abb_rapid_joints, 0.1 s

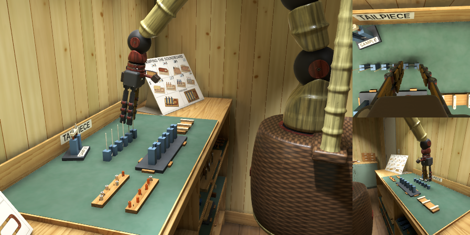R joints -9 17 29 90 0 33 -1, 649 95 109, 18 3 -98, 17 -99 0, 48. Torso joints 267. Camera 16 1031 444, 41 -87 -29, -90 -43 0
MoveAbsJ [-8.6,17.1,29.1,90.4,0.1,32.8,-1.3], vmax, fine, tool0;
g_MoveTo 48.1;
Set_torso [266.8];

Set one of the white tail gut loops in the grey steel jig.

g_MoveTo 34.0;
